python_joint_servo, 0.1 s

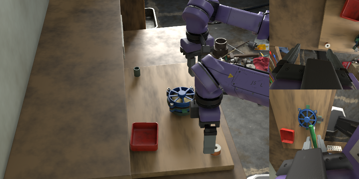R joints 100 22 112 100 -13 -150 -146, 406 -29 216, -1 1 -100, -94 -35 0, 24. L joints 170 47 30 114 -14 -103 70, 410 261 206, 0 0 -100, 0 -100 0, 94. Torso joints 606. Base. Camera 538 1027 982, 6 -78 -62, -100 -2 -7
right.servo_j([1.753, 0.380, 1.962, 1.742, -0.226, -2.611, -2.541])
right.gripper.move(0.024)
left.servo_j([2.960, 0.829, 0.532, 1.992, -0.241, -1.805, 1.225])
left.gripper.move(0.094)
torso.move(0.606)
base.move(0.000, 0.000, 0.000)

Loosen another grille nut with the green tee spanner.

right.servo_j([1.759, 0.380, 1.961, 1.738, -0.221, -2.611, -2.541])
